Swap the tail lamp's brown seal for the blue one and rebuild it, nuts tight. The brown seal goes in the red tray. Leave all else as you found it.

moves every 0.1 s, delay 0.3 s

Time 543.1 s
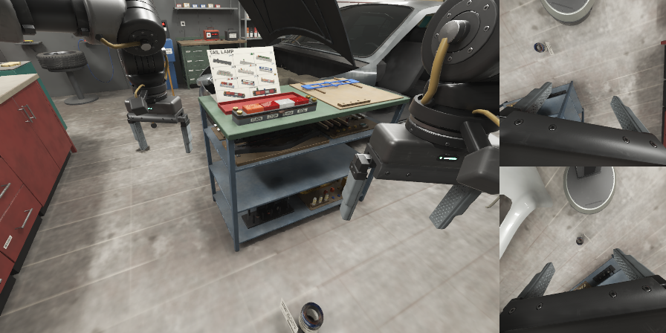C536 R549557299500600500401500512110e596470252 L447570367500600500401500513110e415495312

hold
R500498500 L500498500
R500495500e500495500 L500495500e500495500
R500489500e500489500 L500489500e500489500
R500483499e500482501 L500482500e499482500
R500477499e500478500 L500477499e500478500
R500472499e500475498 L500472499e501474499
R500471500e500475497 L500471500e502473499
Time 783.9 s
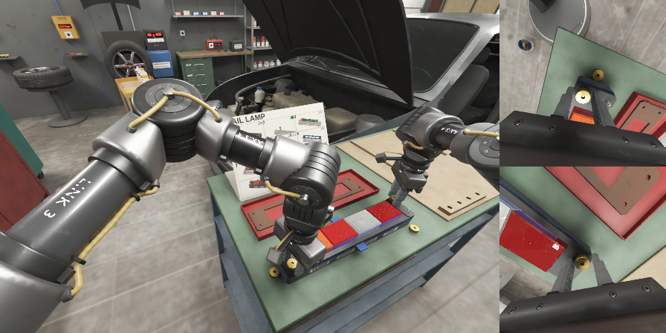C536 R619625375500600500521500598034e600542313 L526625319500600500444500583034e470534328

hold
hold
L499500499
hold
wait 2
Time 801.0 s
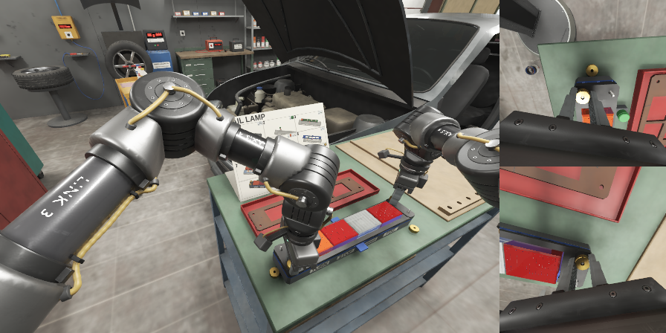C536 R620625375500600500570500572023e598548315 L526625319500600500497500600023e470530327

R501500501500566500500e501499500 L500500499500565500500
R501500501500566500500e500500500 L500500499500566500500
R501500501500566500500e500500500 L500500499500566500500
R501500501500565500500e500500500 L500500499500565501500
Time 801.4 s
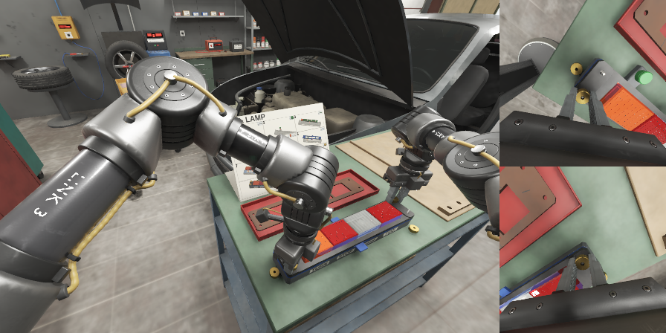C536 R620626375500600500600500495023e596550316 L526625320500600500573500569023e472526325

R501500501500566499500e500500501 L499500499500566501500
R502500500500565499500e500501500 L499500499500565500500e503494496
R502500500500566499500e500501500 L499500499500566500500e500499500
R502500500500566499500e500501500 L499500499500566500500e499501501
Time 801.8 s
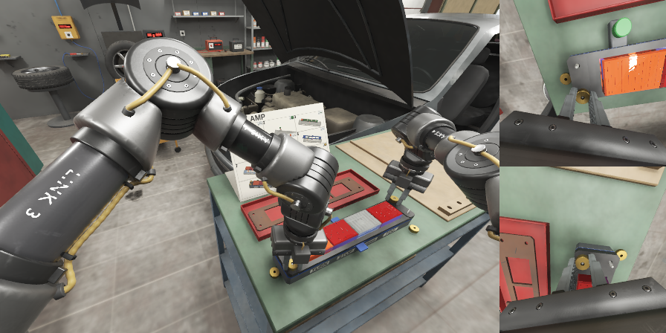C536 R619626375500600500554500416023e596549315 L526625320500600500598500481023e475519321

R502500500500566499500e500500500 L499500499500565500500e499501501
R502500500500566499500e499501500 L499500499500565500500e500500500
R501500500500565499500e499500500 L499500500500565500500e499501501
R501500499500566500500e499501500 L499500500500566500500e499500500
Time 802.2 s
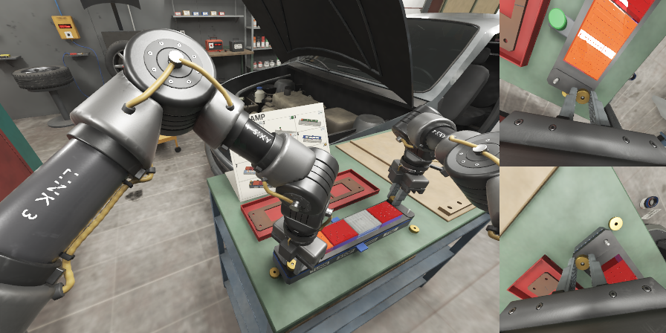C536 R619626375500600500483500401023e596549315 L526625319500600500559500419023e475519320

R501500499500566500500e500500500 L499500500500566500500e499501501
R501500499499566500500e500499500 L499500500500565500500e500500500
R501500499499565500500e501499500 L499500500500565500500e499501501
R501500499500566500500e500500500 L499500500500565500500e499500500
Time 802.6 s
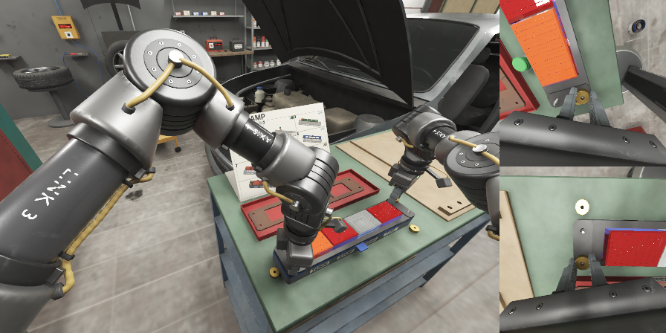C536 R619626375500600500410500457023e596550315 L526625319500600500468500405023e475519320

R500500499500565500500e500502501 L499500500500565500500
R500500499500565500500e494507502 L499500500500565500500
R500500499500553500500 L499500500500553500500
R500500499500530500500 L499500500500531500500
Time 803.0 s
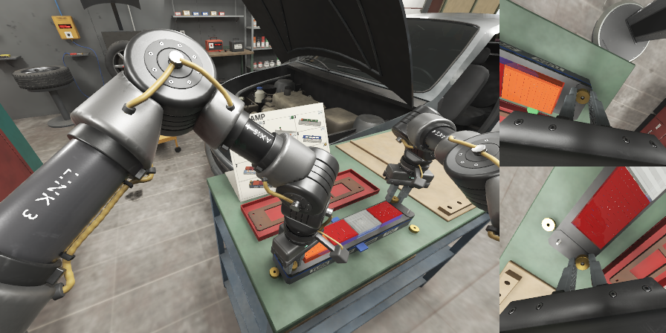C536 R620626375500600500404500529023e596550315 L526625319500600500413500451023e475519320

R500500499500511500500
hold
hold
R500500500500499500511 L499500500500499500511
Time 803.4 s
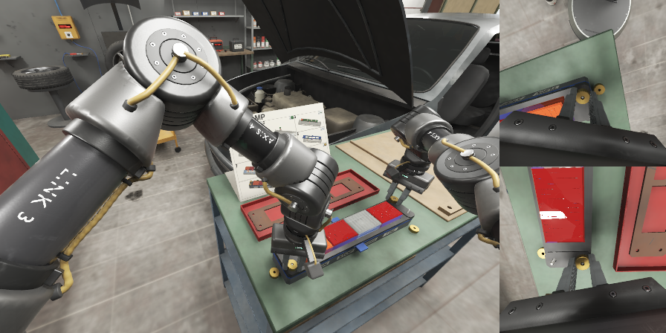C536 R620626375500600500443500582023e594552316 L526626319500600500401500516023e477516318

hold
hold
hold
R499499500500496500500 L500499500500496500500
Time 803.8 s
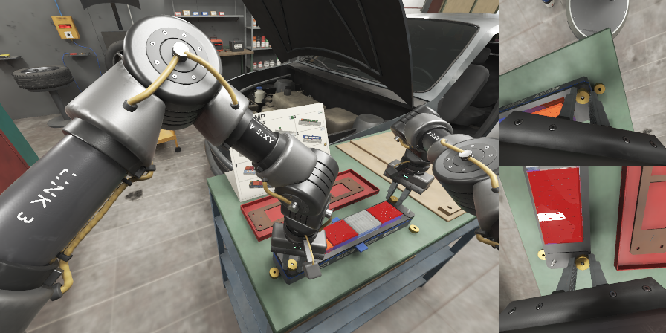C536 R620626375500600500445500583023e594553316 L526626319500600500402500518023e477516318

R500499499500477500500 L500499500500477500500
R500499499500454500500 L501500500501455500500
R500500500500439500500 L501500500501440500500
R500500500500435500500 L500500500500435500500
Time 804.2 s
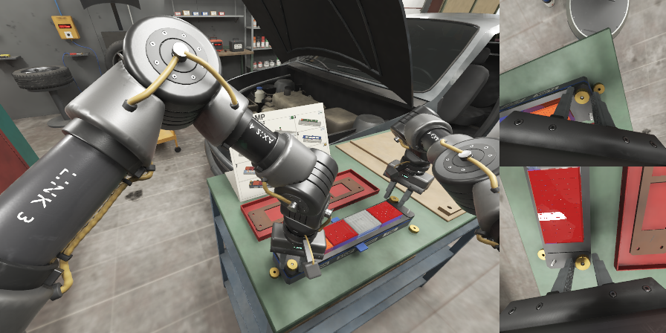C536 R620626375500600500443500582034e594553316 L526626319500600500401500516034e477516318

R499500500500435500500e506488495 L500500500500434499500
R499499500500435500500e503494498 L499500500500435499500
R499499500500435500500e499502501 L500500499500435500500
R500499500500435500500e499502501 L500500500500434500500
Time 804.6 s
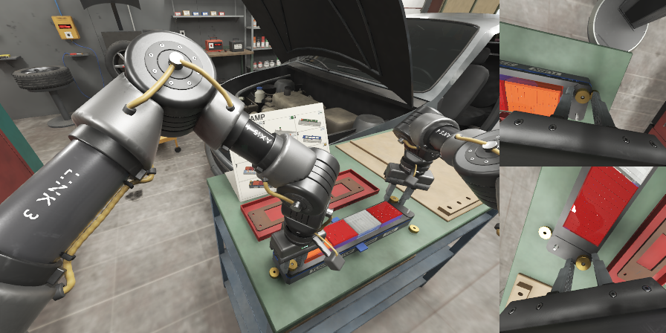C536 R620626375500600500404500529034e599547314 L526625319500600500413500452034e474520321

R500501499500435500500e499502500 L500500500500435500500
R501500500500434500500e500499500 L500500500500435500500
R500500500500434500500e500499500 L500500500500435500500
R500499500500435500500e500499500 L500500499500434500500
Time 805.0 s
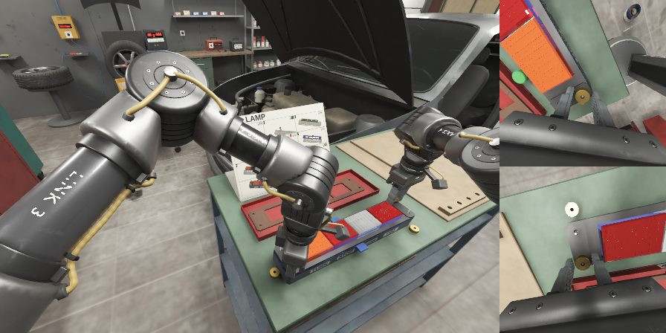C536 R620626375500600500415500448034e599546314 L526625319500600500478500402034e472525325

R499499500500435500500e500499500 L499500499500435500500
R500499500500435500500e500499500 L500500500500435500500
R500500500500435500500e500501500 L500500500500435500500e502501500
R500500500500436500500e499500500 L500500500500435501500
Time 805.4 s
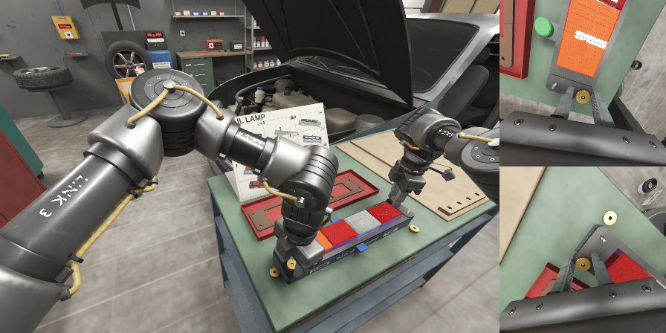C536 R620626375500600500483500401034e599546314 L526626319500600500559500419034e470531327

R500500499500435500500e501501500 L500499500500435500500e501498499
R500500499500435500500e501500500 L500500499500435500500e500501500
R500500500500435500500e501501500 L499500500500435500500e499500501
R500500500500434500500e500500500 L499500500500434500500e501498499
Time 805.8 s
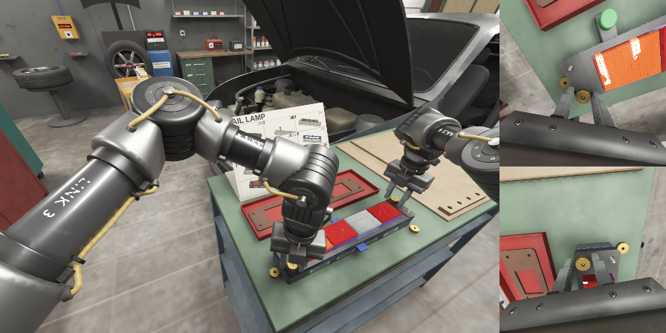C536 R620626375500600500562500421034e599545314 L526625319500600500600500490034e470533328

R500500500500434500500e500500500 L500500500500434500500
R500500500500435500500e501500500 L500500500500435500500e500499500
R500499500500435500500e501500500 L500500499500435500500e501500500
R500500500500435500500e501500500 L499499500500435500500e500499500
